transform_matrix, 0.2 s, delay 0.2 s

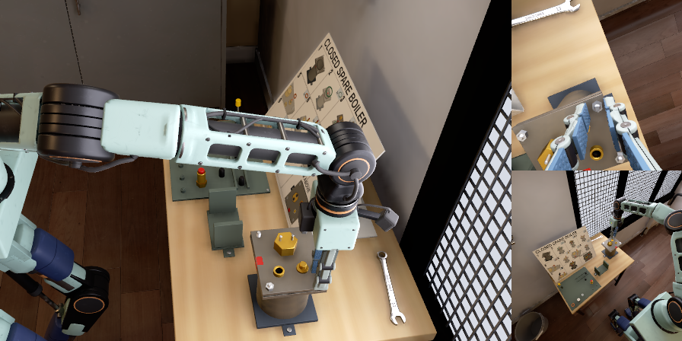R 647 -175 944, 0 0 -100, -3 -100 0, 23. Base. Camera 458 -718 1735, 8 71 -70, 100 -7 5
matrix: 0.999 -0.034 0.003 0.647 -0.034 -0.999 -0.002 -0.175 0.003 0.001 -1.000 0.944; gripper: 0.023
base: 0.000 0.000 0.000

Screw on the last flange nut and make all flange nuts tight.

matrix: 0.645 0.764 -0.005 0.647 0.764 -0.645 -0.001 -0.176 -0.004 -0.003 -1.000 0.946
